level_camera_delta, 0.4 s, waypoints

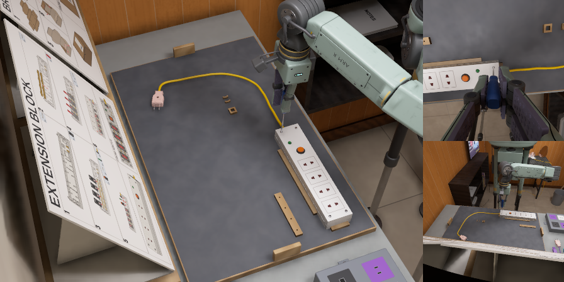R 140 969 936, -7 100 -1, -24 -1 97, 14. Base. Camera 1124, -2 76 65, 100 2 0

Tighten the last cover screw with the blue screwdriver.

R500502502501609500492 B500500500
